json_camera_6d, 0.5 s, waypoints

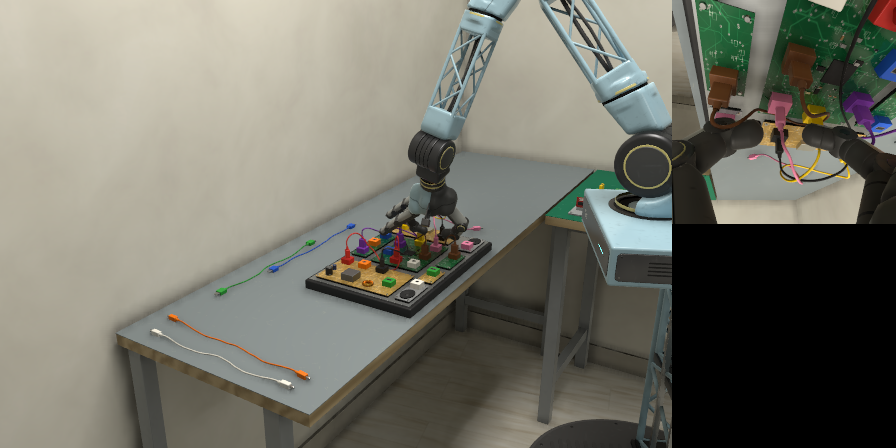R 251 25 1755, 12 68 72, -94 -16 31, 35, tips 0 -31 158, 30 125 157, 0 27 160, -30 125 157. Base. Camera 739, -3 -93 -36
{"arm": {"position": [0.251, 0.025, 1.755], "rotation": [-0.330, 0.713, -0.618, -0.936, -0.162, 0.313], "gripper": 0.035, "thumb": [0.000, -0.031, 0.158], "index": [0.030, 0.125, 0.157], "middle": [0.000, 0.027, 0.160], "ring": [-0.030, 0.125, 0.157]}, "base": [0.000, 0.000, 0.000]}

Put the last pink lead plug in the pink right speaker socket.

{"arm": {"position": [0.243, -0.010, 1.723], "rotation": [-0.358, 0.567, -0.742, -0.930, -0.147, 0.337], "gripper": 0.033, "thumb": [0.000, -0.030, 0.158], "index": [0.030, 0.126, 0.156], "middle": [0.000, 0.027, 0.160], "ring": [-0.030, 0.125, 0.157]}, "base": [0.000, 0.000, -0.001]}
